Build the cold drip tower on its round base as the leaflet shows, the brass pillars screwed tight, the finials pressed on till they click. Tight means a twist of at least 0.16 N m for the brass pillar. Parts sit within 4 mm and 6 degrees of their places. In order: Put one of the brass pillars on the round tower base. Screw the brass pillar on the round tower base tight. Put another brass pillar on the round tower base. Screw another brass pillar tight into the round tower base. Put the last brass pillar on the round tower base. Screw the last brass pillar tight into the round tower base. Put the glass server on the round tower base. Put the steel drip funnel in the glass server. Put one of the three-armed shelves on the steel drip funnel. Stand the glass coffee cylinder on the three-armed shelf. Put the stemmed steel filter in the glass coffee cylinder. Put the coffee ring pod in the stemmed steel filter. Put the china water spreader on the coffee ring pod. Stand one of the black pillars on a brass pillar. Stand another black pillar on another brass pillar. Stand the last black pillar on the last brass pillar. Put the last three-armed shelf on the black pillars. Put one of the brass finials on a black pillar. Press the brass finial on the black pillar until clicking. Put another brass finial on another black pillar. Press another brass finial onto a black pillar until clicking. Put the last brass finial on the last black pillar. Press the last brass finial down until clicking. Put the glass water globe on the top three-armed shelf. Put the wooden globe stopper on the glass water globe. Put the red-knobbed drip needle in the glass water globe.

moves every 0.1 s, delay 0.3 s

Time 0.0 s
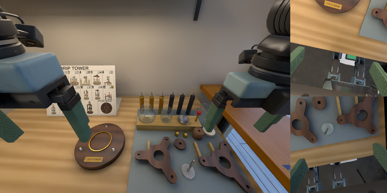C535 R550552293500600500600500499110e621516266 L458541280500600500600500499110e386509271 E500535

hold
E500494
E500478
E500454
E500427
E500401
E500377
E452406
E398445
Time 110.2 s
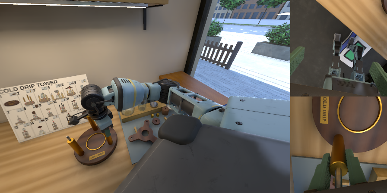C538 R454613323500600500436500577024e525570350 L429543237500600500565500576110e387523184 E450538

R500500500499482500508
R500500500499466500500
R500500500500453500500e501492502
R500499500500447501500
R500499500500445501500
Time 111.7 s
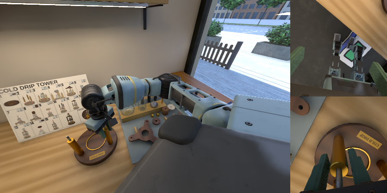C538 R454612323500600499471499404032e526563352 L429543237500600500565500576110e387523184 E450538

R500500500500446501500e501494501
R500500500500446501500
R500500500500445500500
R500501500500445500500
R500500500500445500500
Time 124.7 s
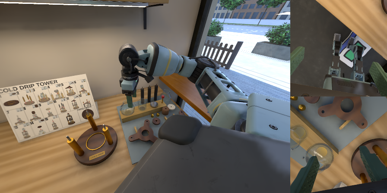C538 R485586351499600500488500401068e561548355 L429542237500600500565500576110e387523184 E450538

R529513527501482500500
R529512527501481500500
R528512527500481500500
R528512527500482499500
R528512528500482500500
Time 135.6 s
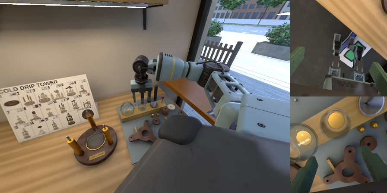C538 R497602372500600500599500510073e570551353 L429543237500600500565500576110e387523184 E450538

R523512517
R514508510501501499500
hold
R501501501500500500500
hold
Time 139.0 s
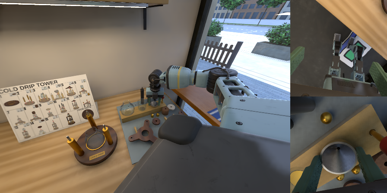C538 R515626389501600500600499497056e580556349 L429543237500600500565500576110e387523184 E450538

R497455495500494501500
R493454490500493500500
R486459483500492500500
R476466477500491500500
R469474472500491499500
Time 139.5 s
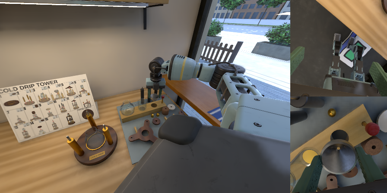C538 R514607388499600501600501503056e582551349 L429543237500600500565500576110e387523184 E450538

R463483469500490499500
R459490469499490500500
R457496469499490500500e466498509
R456500469500490500500e463498508
R455502469500490501500e461500506
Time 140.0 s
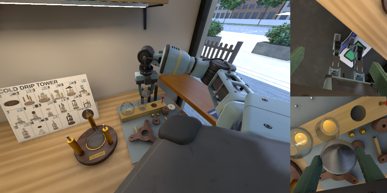C538 R498592373500600501598500521056e574549352 L429543237500600500565500576110e387523184 E450538

R456504469500490501500e460502504
R456506469500491500500e458502502
R456508469500490500500
R456508470500490501500
R457509470500490500500
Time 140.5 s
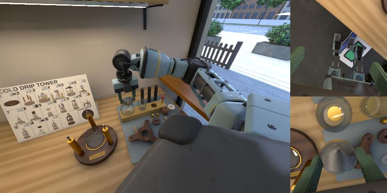C538 R474593356500600501592500539056e553549356 L429543237500600500565500576110e387523184 E450538

R458510469500490500500
R458510468500490501500
R460510468500491501500
R464509470500493500500
R472508476500496500500
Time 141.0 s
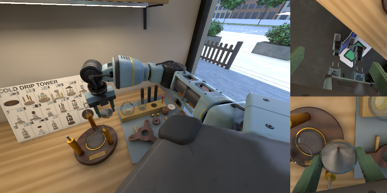C538 R450597339500600500583500556056e528551353 L429542237500600500565500576110e387523184 E450538

R481506484
R491502492
R498500498
hold
hold
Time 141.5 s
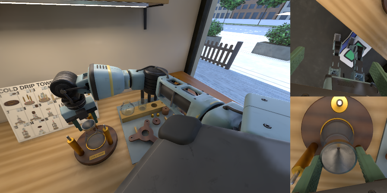C538 R434602326500600500578500563056e509553346 L429542237500600500565500576110e388523184 E450538

hold
R500502500
R500504500
R500504500
R500504500
R500504500
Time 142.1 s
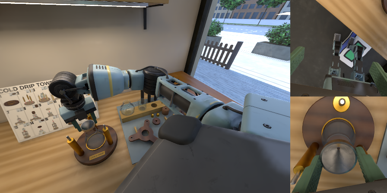C538 R434602326500600500578500563056e509554346 L429542237500600500565500576110e387523184 E450538

R500505500
R500505500
R500506500
R500505499
R500505499
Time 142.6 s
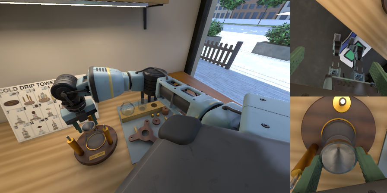C538 R434604326500600500578500563056e509555346 L429542237500600500565500576110e387523184 E450538

R500505500
R500506500
R500506500
R500505500
R500505500
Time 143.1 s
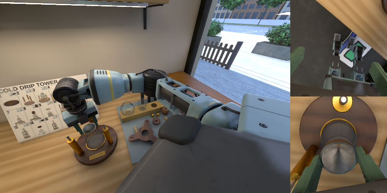C538 R434607325500600500578500563056e509556346 L429542237500600500565500576110e387523184 E450538

R500505500
R500505500
R500504500
hold
hold
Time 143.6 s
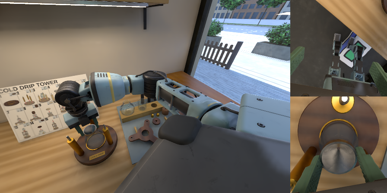C538 R434610325500600500578500563056e509558346 L429542237500600500565500576110e387523184 E450538

R500500500499500500515
hold
hold
hold
R500499500
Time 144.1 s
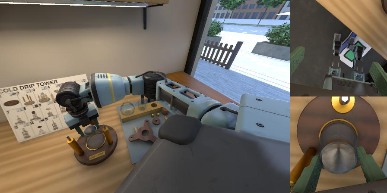C538 R434611325500600500578500563066e509558346 L429542237500600500565500576110e387523184 E450538

R500494500
R501486501
R506477503500503500500e505485504
R513470507500507500500
R523471512500511500500
R534477516500514499536
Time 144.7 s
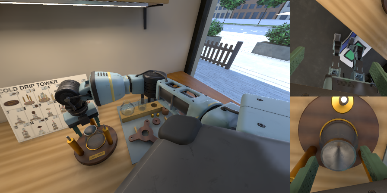C538 R434608326500600499578501563071e509557346 L429542237500600500565500576110e387523184 E450538

R543486518500516499500
R549495518500516500500
R551506515500516500500
R551515511499517499500
R548523505499517499500
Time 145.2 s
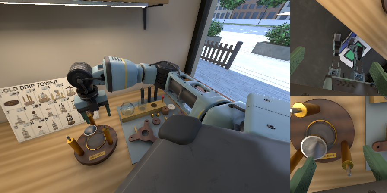C538 R449595333500600500590500544087e523550352 L429543237500600500565500576110e387523184 E450538

R546527501500517499500
R544531497500517499500
R541533493500516500500
R538534490500516500500
R535532488499514500500
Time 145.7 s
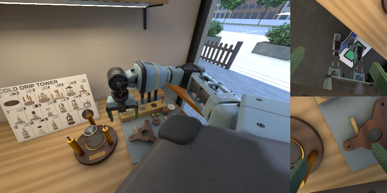C538 R476604337500600499599500513107e551555356 L429543237500600500565500576110e387523184 E450538

R527525490499509500500
R518516493500504499500
R509508496
R502503499500500500500
hold
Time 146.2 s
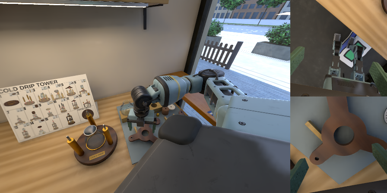C538 R496621332499600499599501487107e571559352 L429542237500600500565500576110e387523184 E450538

hold
R501507507
R502514513e503499499
R503517514501500500500
R502515512
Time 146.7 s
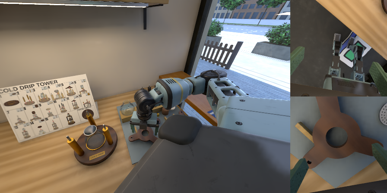C538 R498623331500600499599500486107e573559352 L429542237500600500565500576110e387523184 E450538

R501514507
R500512503
R500509500
hold
R500501500
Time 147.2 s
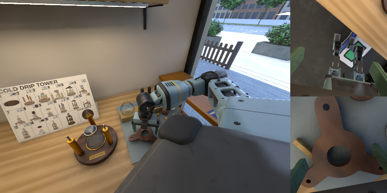C538 R499632337500600500599500486107e574560351 L429543237500600500565500576110e387523184 E450538

R500500500500500500475
hold
hold
hold
hold
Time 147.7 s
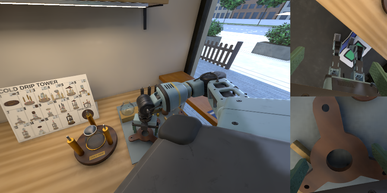C538 R499634337500600500599500486099e574561351 L429543237500600500565500576110e387523184 E450538

hold
R500498500
R500493500
R498480499500498500500
R495468498500495500500
R491459496500493500500
R486454493500492500500
